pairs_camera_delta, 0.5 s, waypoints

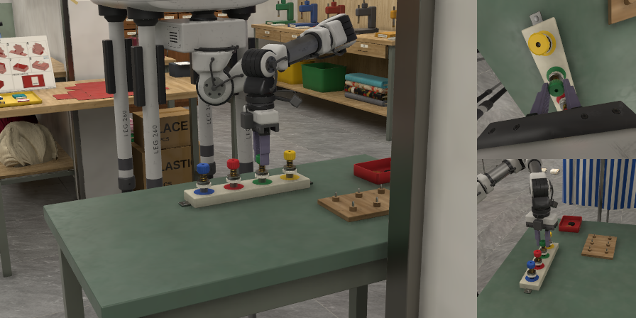R 55 -1 1560, 3 96 26, 34 24 -91, 27. Base. Camera 500, -3 -96 -27

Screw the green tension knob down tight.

position x=-1 y=+0 z=+1 rotation rx=+2.1 ry=+61.5 rz=+16.8 grip=-10 | base forward=+0 left=+0 turn_left=+0.0
